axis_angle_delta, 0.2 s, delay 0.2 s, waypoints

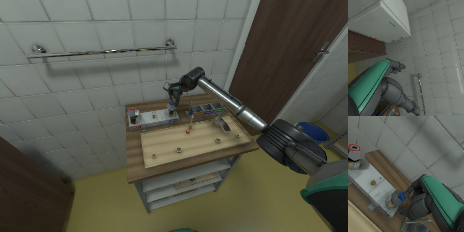R 644 -181 132, 6 2 -100, 97 24 6, 13, tips 15 26 124, 15 64 125, 7 44 74, -10 40 66, -22 39 60. L 240 472 441, 85 -50 18, -53 -74 41, 96, tips 15 12 123, 21 -106 124, 4 -106 125, -13 -107 122, -28 -104 102. Base. Head -16 38. Camera 119 -23 550, 70 -22 -68, -27 -96 3

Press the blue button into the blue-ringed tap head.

right position: 0.0 0.0 -1.0; rotation: -0.19 0.98 0.08 2.9; gripper: 2.2; thumb: 0.0 0.0 0.0; index: 0.0 1.5 0.2; middle: 0.0 0.0 0.0; ring: 0.0 0.0 0.0; little: 0.0 0.0 0.0
left position: 0.4 -0.1 0.0; rotation: 0.32 0.93 0.17 0.4
base: 0.0 0.0 0.1
head: 0.1 0.0
